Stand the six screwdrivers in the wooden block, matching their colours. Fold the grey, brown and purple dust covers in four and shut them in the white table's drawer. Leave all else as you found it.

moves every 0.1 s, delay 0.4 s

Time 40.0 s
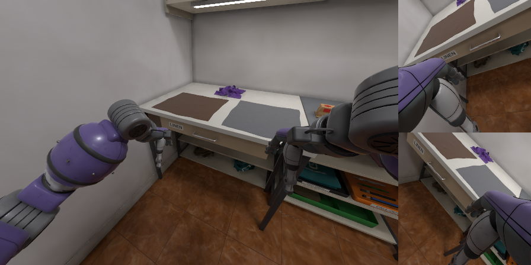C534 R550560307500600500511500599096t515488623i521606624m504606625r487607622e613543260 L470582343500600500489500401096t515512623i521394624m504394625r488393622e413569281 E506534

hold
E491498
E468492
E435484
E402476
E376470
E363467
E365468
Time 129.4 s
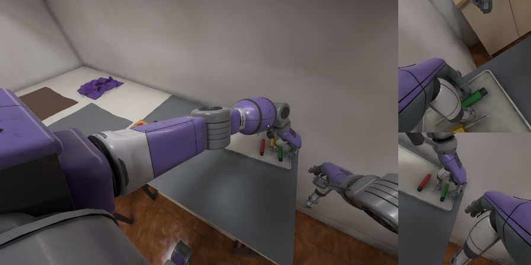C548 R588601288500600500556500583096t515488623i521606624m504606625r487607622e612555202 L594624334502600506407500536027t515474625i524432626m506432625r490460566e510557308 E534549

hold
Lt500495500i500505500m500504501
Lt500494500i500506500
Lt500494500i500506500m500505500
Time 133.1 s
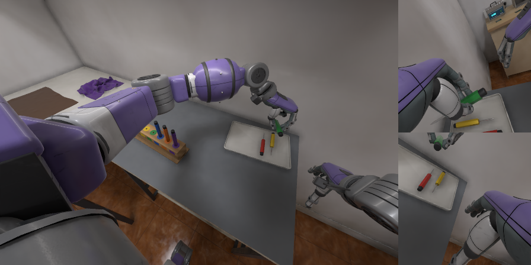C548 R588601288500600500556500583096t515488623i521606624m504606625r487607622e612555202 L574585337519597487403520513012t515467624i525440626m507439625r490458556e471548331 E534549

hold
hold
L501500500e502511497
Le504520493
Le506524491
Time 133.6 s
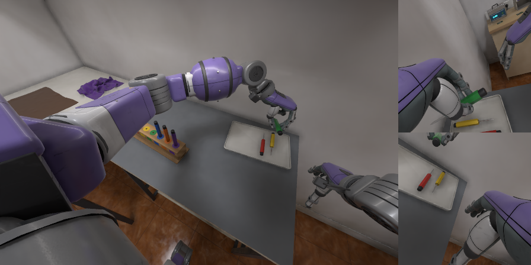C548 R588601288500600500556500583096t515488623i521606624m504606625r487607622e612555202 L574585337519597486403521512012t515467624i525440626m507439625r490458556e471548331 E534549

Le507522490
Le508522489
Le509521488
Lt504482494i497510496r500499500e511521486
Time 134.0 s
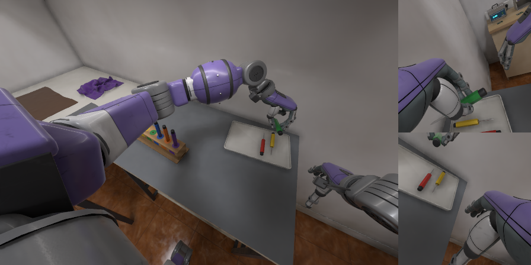C548 R588601288500600500556500583096t515488623i521606624m504606625r487607622e612555202 L574584337519597486403521512012t515467624i525440626m507439625r490458556e472555328 E534549

Le508514489
L500500500
hold
hold
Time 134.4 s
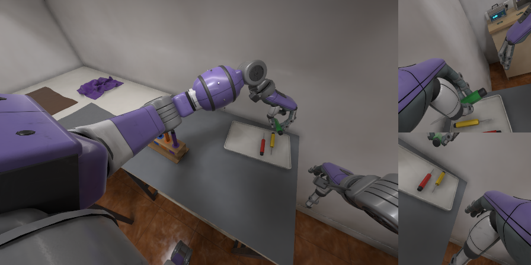C548 R588601288500600500556500583096t515488623i521606624m504606625r487607622e612555202 L574584337519597486403521512012t515467624i524440626m507439625r490458556e476564323 E534549

hold
L488494502498497498500t502482494i499510497m499506498
L475488504495494496500
L463482506492492494500
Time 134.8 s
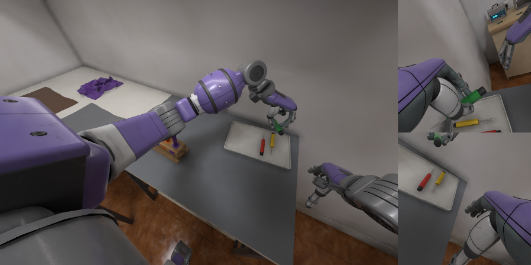C548 R588601288500600500556500583096t515488623i521606624m504606625r487607622e612555202 L574585337519597486403521512012t516467624i523440625m506440625r490457556e477565322 E534549

L456478506491491493500
L455478507491490493500
L455478507490490493500
L454478507490490493500
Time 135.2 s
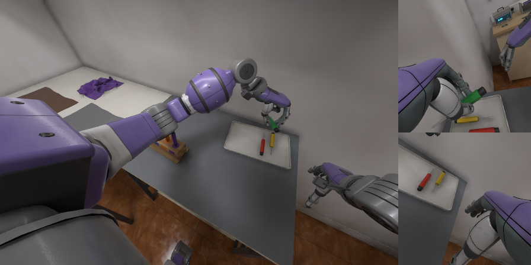C548 R588601288500600500556500583096t515488623i521606624m504606625r487607622e612555202 L565580338526595482404527503012t516467624i524440626m506440625r490457556e467568323 E534549

L454479506490490493500
L457484506490490492500
L459490506489490492500
L461495506489490492500
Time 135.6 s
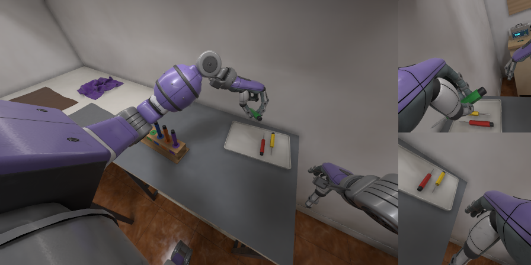C548 R588601288500600500556500583096t515488623i521606624m504606625r487607622e612555202 L545569341539588474408536484012t516467624i524440626m506440625r490457556e446570320 E534549

L465499505490490492500
L466501504490490493500
L466501504489489493500
L465500505489489492500t501482494
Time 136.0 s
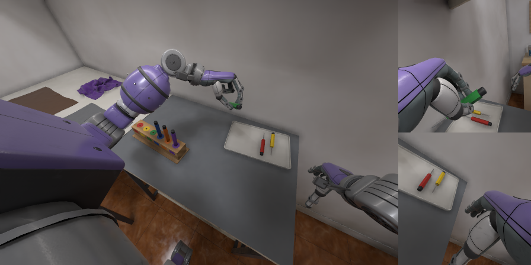C548 R588601288500600500556500583096t515488623i521606624m504606625r487607622e612555202 L527564343554578469417543463012t516467624i524440626m506440625r490457556e427571312 E534549

L465500505489490492500
L466501504490490493500
L466501504490489493500
L466501504489489492500
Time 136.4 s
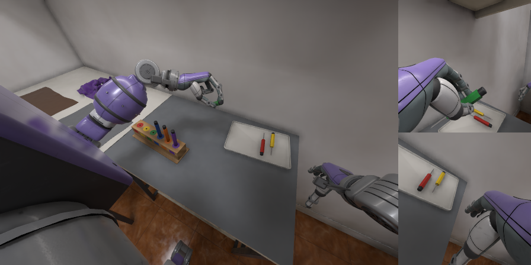C548 R588601288500600500556500583096t515488623i521606624m504606625r487607622e612555202 L512563345568565468431545443012t516467624i524440626m506440625r490457556e414573300 E534549

L466501504489490492500
L465501504490490492500
L466501503490490493500
L467501503490490493500
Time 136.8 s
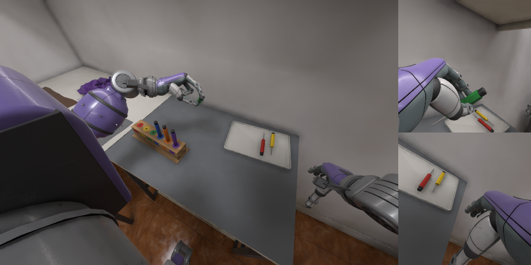C548 R588601288500600500556500583096t515488623i521606624m504606625r487607622e612555202 L497563347581552471447542426012t515467624i524440626m506440625r490457556e408578287 E534549

L466500504489489492500
L466500504489489492500
L466500503490489492500
L467501503490490492500
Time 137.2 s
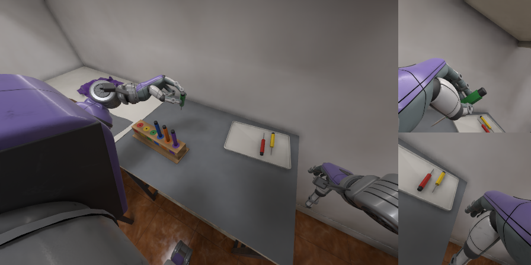C548 R588601288500600500556500583096t515488623i521606624m504606625r487607622e612555202 L482562349590537477464534413012t515467624i524440626m506440625r490457556e406581275 E534549

L466501503490490492500
L466500503490489492500
L467500503489489493500
L467503503489489493500
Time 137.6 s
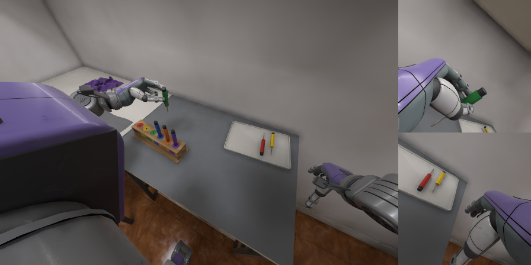C548 R588601288500600500556500583096t515488623i521606624m504606625r487607622e612555202 L467562351597523488483523404012t515467624i524440626m506440625r490457556e406583265 E534549

L469509503491490492500
L479525502494493495500
L490541501497497498500
L497543501
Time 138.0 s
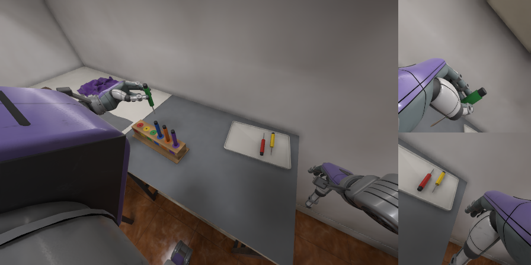C548 R588601288500600500556500583096t515488623i521606624m504606625r487607622e612555202 L453562353599511502501508400012t515467624i524440626m506440625r490457556e404583257 E534549

L500537501
L501529500
L501519500
L500510500
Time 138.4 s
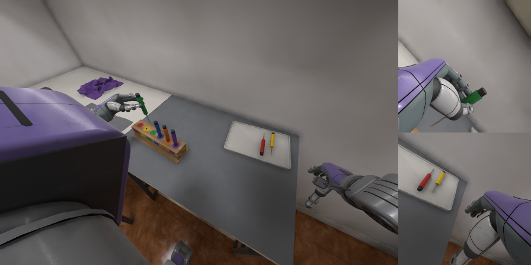C548 R588601288500600500556500583096t515488623i521606624m504606625r487607622e612555202 L446576354599506508508502400012t515467624i524440626m506440625r490457556e410588253 E534549

L500504500
hold
hold
hold
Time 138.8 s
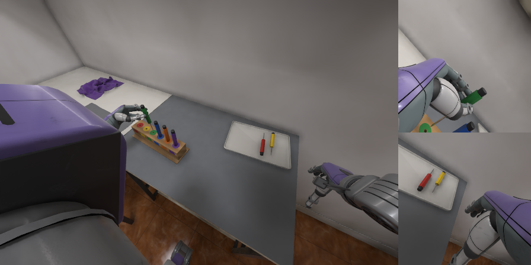C548 R588601288500600500556500583096t515488623i521606624m504606625r487607622e612555202 L447586354600506508508502400012t515467624i524440626m506440625r490457556e414591253 E534549

L500500500499500500500
L500501500498500500500
L500502501498500501500
L500503501e495497499
L500503500499500500500e496497499
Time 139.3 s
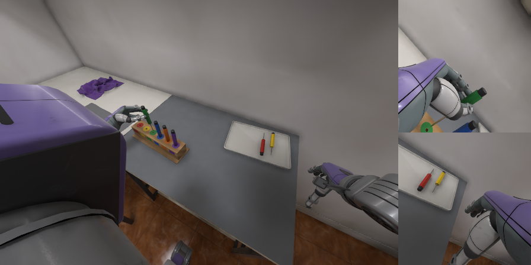C548 R588601288500600500556500583096t515488623i521606624m504606625r487607622e612555202 L447586354599506508508501400012t515467624i524440626m506440625r490457556e414590253 E534549

L500502500498500500500e498498500
L500502501498500501500
L500503501
L500504500
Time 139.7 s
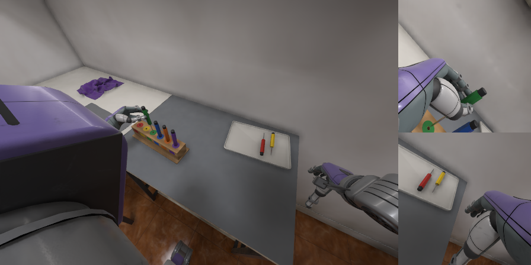C548 R588601288500600500556500583096t515488623i521606624m504606625r487607622e612555202 L447587354599507508508499400012t515467624i524440626m506440625r490457556e412589253 E534549

L500505500
L500506500
L500506500
L500505500
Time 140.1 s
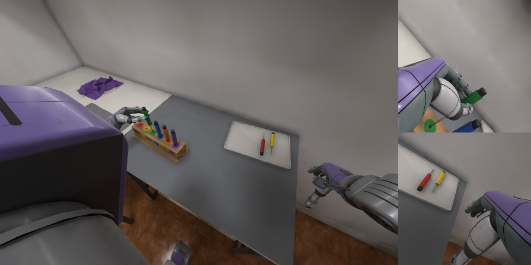C548 R588601288500600500556500583096t515488623i521606624m504606625r487607622e612555202 L447588354599508508508498400012t515467624i524440626m506440625r490457556e412589253 E534549

L500505500
L500505500
L500506500
L500506500
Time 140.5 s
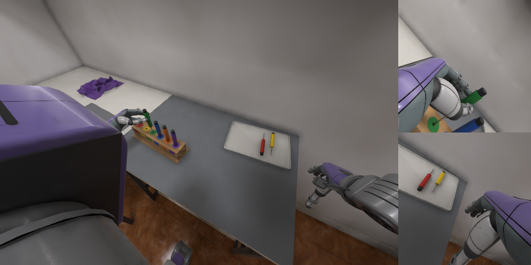C548 R588601288500600500556500583096t515488623i521606624m504606625r487607622e612555202 L447591354599508508508498400012t515467624i524440626m506440625r490457556e413590253 E534549

L500506500
L500506500
L500506499
L500505499
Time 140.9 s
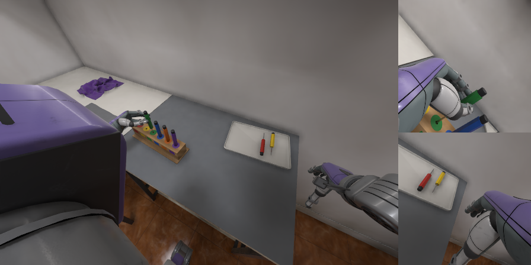C548 R588601288500600500556500583096t515488623i521606624m504606625r487607622e612555202 L447593354599508508508498400012t515467624i524440626m506440625r490457556e414591253 E534549

L500505500
L500506500
L500506500
L500506500
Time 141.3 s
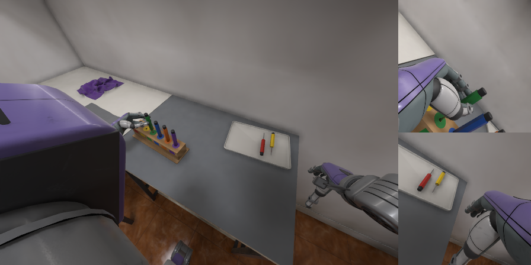C548 R588601288500600500556500583096t515488623i521606624m504606625r487607622e612555202 L447596354599508508508497400012t515467624i524440626m506440625r490457556e415591253 E534549

L500505500
L500505500
L500505500
L500504500
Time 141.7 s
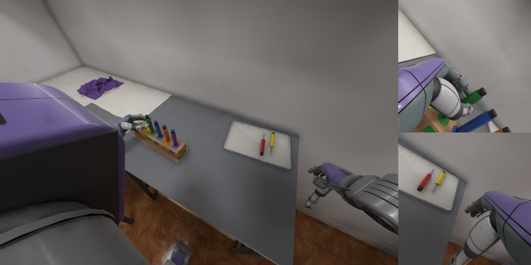C548 R588601288500600500556500583096t515488623i521606624m504606625r487607622e612555202 L447598354599508508508498400012t515467624i524440626m506440625r490457556e416592254 E534549

hold
hold
Lt501487496i499508497m500505498
Lt500496499i500503499m500502499
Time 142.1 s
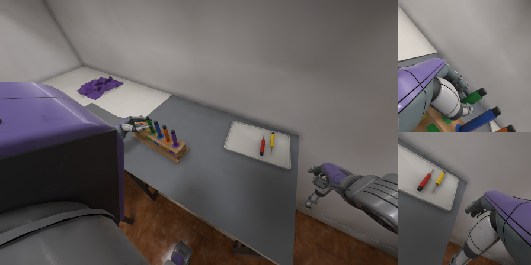C548 R588601288500600500556500583096t515488623i521606624m504606625r487607622e612555202 L447600354599508508508497400012t515467624i524440626m506440625r490457556e417593254 E534549

Lt500501500i500499500m500499500
Lt500501500i500498500
Lt500501500i499498500m500498500
Lt500502500i500497500m500497500
Lt500505500i500494500m500494500r500501502
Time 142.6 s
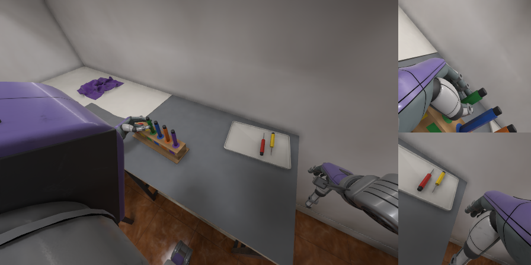C548 R588601288500600500556500583096t515488623i521606624m504606625r487607622e612555202 L447600354599508508508497400014t515469625i525440626m506439625r490457556e417593254 E534549

Lt500505500i500494500r500501505
Lm500496500r500503506
Lr500502506
Lr500501505
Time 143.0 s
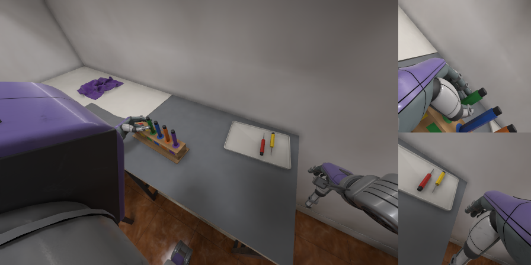C548 R588601288500600500556500583096t515488623i521606624m504606625r487607622e612555202 L447601354599508508508497400020t515471625i524436626m506435625r490457556e417593254 E534549

hold
Lr500500502
hold
Lr500500501
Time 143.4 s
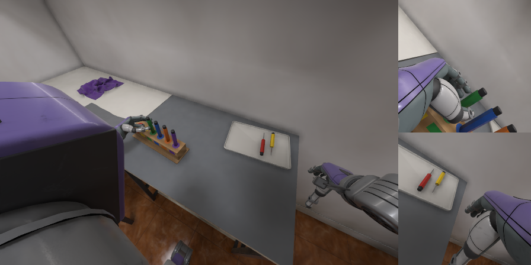C548 R588601288500600500556500583096t515488623i521606624m504606625r487607622e612555202 L447601354599508508508497400028t515474625i524431626m506432625r490460564e417593254 E534549

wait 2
L491492500t501499500i500501500m500501500
L483482499
L486468499
L493457500
L498450500
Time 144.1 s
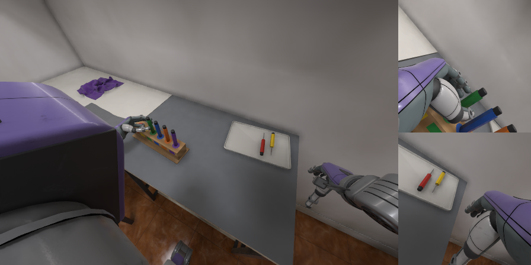C548 R588601288500600500556500583096t515488623i521606624m504606625r487607622e612555202 L446600354599508508508497400028t514475625i524431626m506432625r490460566e416592254 E534549

L502452500500501500500
L508460501503504503500e483485507
L516471503506507506500e487488513
L521485504508509508500
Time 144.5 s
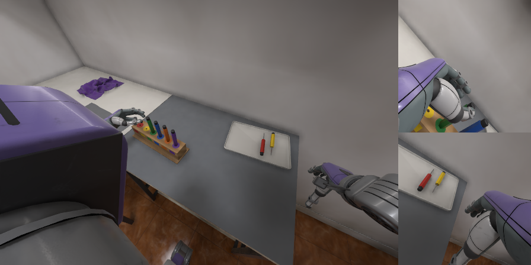C548 R588601288500600500556500583096t515488623i521606624m504606625r487607622e612555202 L441585354599508508508497400026t515474625i524432626m506432625r490460566e409587253 E534549

L524495504510511509500
L525500503510512510500
L524500503510511510500
L524500504510511510500
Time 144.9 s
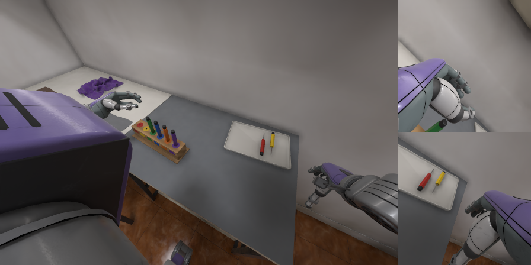C548 R588601288500600500556500583096t515488623i521606624m504606625r487607622e612555202 L446569354599515501501503400026t515474625i524432626m506432625r490460566e403581258 E534549

L525500504510512510500
L525500503509512510500
L525500503509511510500
L526499503510511510500
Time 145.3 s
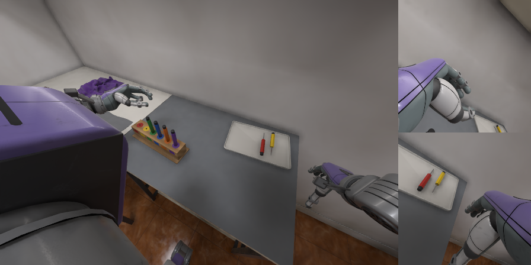C548 R588601288500600500556500583096t515488623i521606624m504606625r487607622e612555202 L457570355595530488482517403026t515474625i524432626m506432625r490460566e403580268 E534549

L526499503510511510500
L525499503510511510500
L525500503510511510500
L526500503510511510500
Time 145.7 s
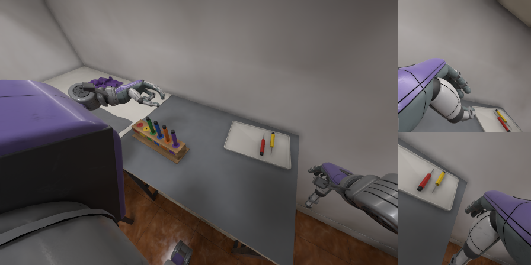C548 R588601288500600500556500583096t515488623i521606624m504606625r487607622e612555202 L467570356585547477462526411026t515474625i524432626m506432625r490460566e403576279 E534549

L525500503509511510500
L526499502509511510500e503480526
L526499502510511510500e504480526
L526500502510511509500e508482526
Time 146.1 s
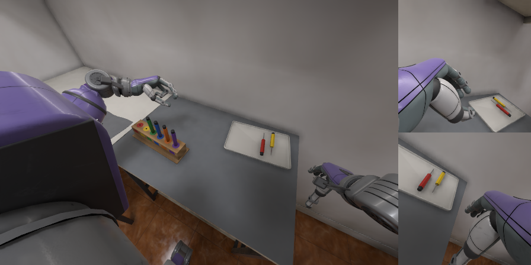C548 R588601288500600500556500583096t515488623i521606624m504606625r487607622e612555202 L478571357572563472443532424026t515474625i524432626m506432625r490460566e404571290 E534549

L526500502510511509500
L525499502510511510500
L525501502509510510500
L526503501509507511500
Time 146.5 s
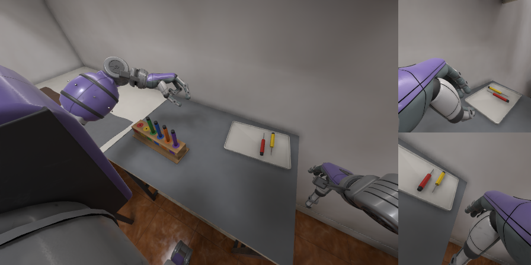C548 R588601288500600500556500583096t515488623i521606624m504606625r487607622e612555202 L489571358556577470426531440026t515474625i524432626m506432625r490460566e406562301 E534549

L526505501508502511500
L521508500505494510500
L514510500502487508500
L511511500501484507500
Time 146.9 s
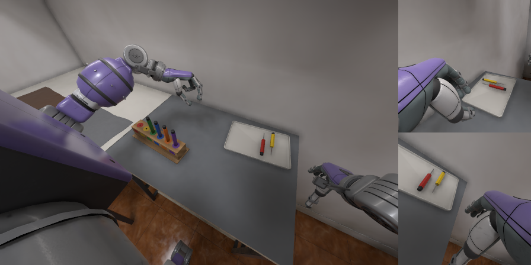C548 R588601288500600500556500583096t515488623i521606624m504606625r487607622e612555202 L500572359539588474413526457026t515474625i524432626m506432625r490460566e414558311 E534549

L511511500501483507500
L512512500501484507500
L512512500502484507500
L512512500502483507500
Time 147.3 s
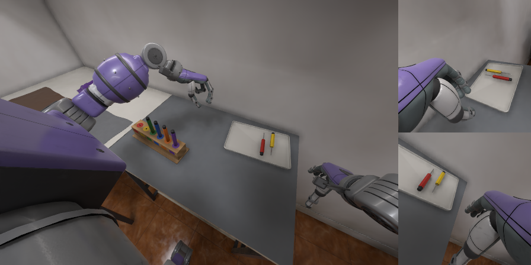C548 R588601288500600500556500583096t515488623i521606624m504606625r487607622e612555202 L507576360528595484415516449026t515474625i524432626m506432625r490460566e417557314 E534549

L511512501501483508500
L512512501501483508500
L512511501501483507500
L512511500501484507500
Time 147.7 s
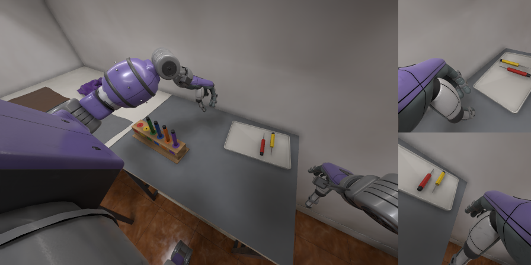C548 R588601288500600500556500583096t515488623i521606624m504606625r487607622e612555202 L512581360520598491429508430026t515474625i524432626m506432625r490460566e422560316 E534549

L512512500501484508500
L511510501501486507500
L509508501501488505500
L506506500501491504500
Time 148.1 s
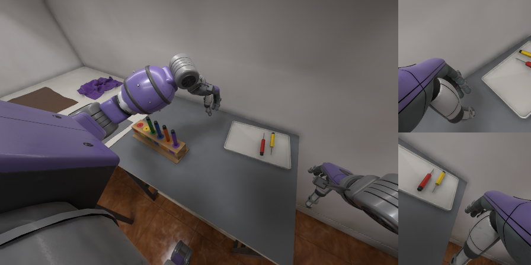C548 R588601288500600500556500583096t515488623i521606624m504606625r487607622e612555202 L517587361511599496449502414026t515474625i524432626m506432625r490460566e433565319 E534549

L504505499501494503500
L502503500501497502500
hold
hold
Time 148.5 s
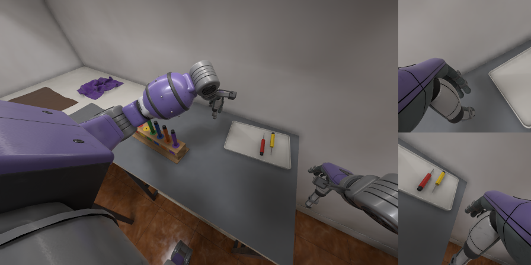C548 R588601288500600500556500583096t515488623i521606624m504606625r487607622e612555202 L521591361502600499467500405026t515474625i524432626m506432625r490460566e443568321 E534549

hold
hold
B501499499
B501497498
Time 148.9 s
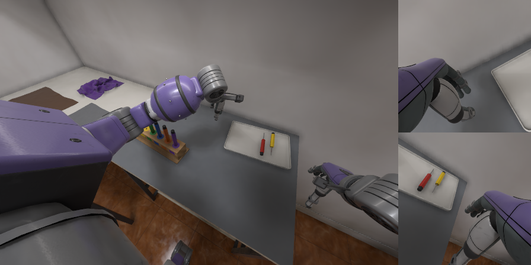C548 R588601288500600500556500583096t515488623i521606624m504606625r487607622e612555202 L522592361500600500471500404026t515474625i524432626m506432625r490460566e445569321 E534549

L501500500 B502495496
B502494495
B502493494
B503492494
B504492493
B504491493
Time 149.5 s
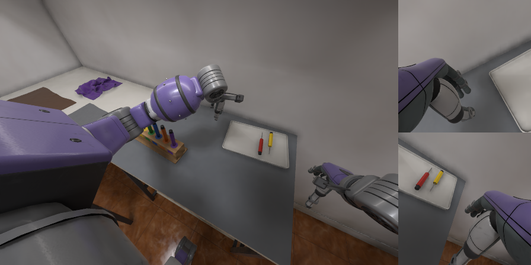C548 R588601288500600500556500583096t515488623i521606624m504606625r487607622e612555202 L522592361500600500471500404026t515474625i524432626m506432625r490460566e445569321 E534549

B503491492
B503490492
B504491492
B504491493
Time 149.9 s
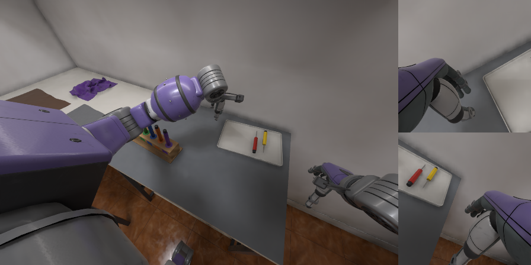C548 R588601288500600500556500583096t515488623i521606624m504606625r487607622e612555202 L522592361500600500471500404026t515474625i524432626m506432625r490460566e445569321 E534549

B503492494
B502493494
B502494495
B502495496
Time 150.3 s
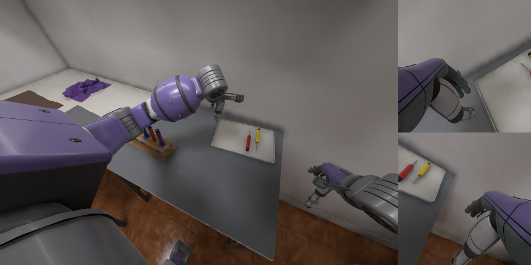C548 R588601288500600500556500583096t515488623i521606624m504606625r487607622e612555202 L522592361500600500471500404026t515474625i524432626m506432625r490460566e445569321 E534549

B502497497
B501498498
hold
hold
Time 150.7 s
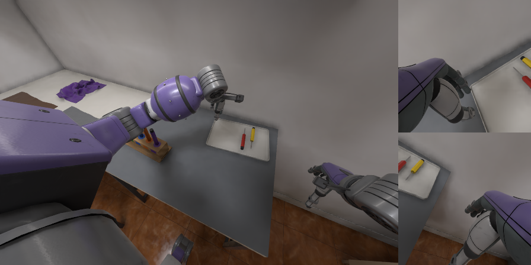C548 R588601288500600500556500583096t515488623i521606624m504606625r487607622e612555202 L522592361500600500471500404026t515474625i524432626m506432625r490460566e445569321 E534549

hold
hold
hold
hold
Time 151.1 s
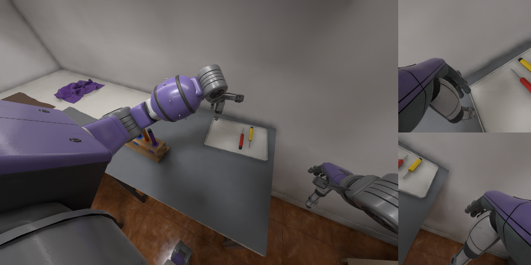C548 R588601288500600500556500583096t515488623i521606624m504606625r487607622e612555202 L522592361500600500471500404026t515474625i524432626m506432625r490460566e445569321 E534549

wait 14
B500499500
hold
hold
hold
hold
hold
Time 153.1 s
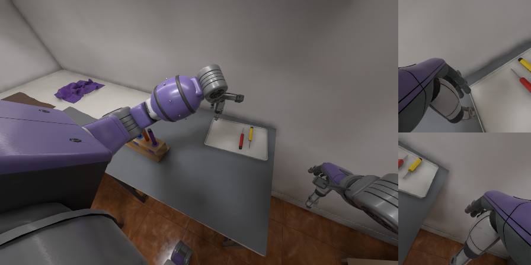C548 R588601288500600500556500583096t515488623i521606624m504606625r487607622e612555202 L522592361500600500471500404026t515474625i524432626m506432625r490460566e445569321 E534549

hold
hold
hold
hold
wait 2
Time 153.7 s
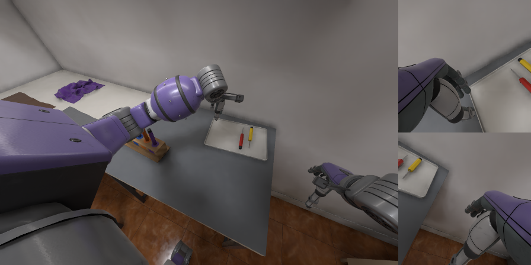C548 R588601288500600500556500583096t515488623i521606624m504606625r487607622e612555202 L522592361500600500471500404026t515474625i524432626m506432625r490460566e445569321 E534549

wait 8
B498498500
B492492501
B484484503
B477476505
B474473505
B474473505
B478477504
B485485503
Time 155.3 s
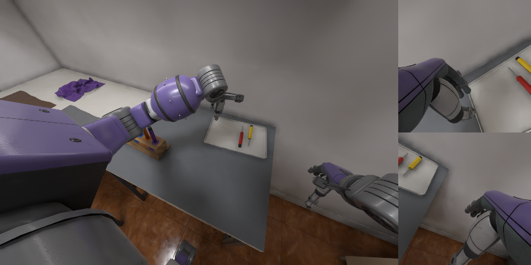C549 R588601288500600500556500583096t515488623i521606624m504606625r487607622e613555200 L522592361500600500471500404026t515474625i524432626m506432625r490460566e446569318 E534549

B494493501
B500498500
B502496500
B503492500
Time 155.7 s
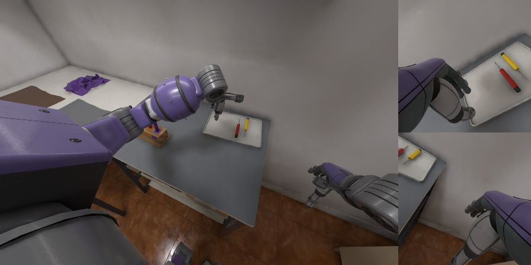C548 R588601289500600500556500583096t515488623i521606624m504606625r487607622e612555202 L522592361500600500471500404026t515474625i524432626m506432625r490460566e445569321 E534549

B503487499
B503483498
B503479499
B504476499
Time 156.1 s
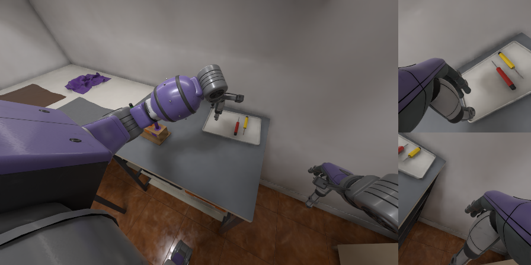C549 R588601288500600500556500583096t515488623i521606624m504606625r487607622e613555201 L522592361500600500471500404026t515474625i524432626m506432625r490460566e446569320 E534549

B504473498
B505471498
B506469498
B506467498
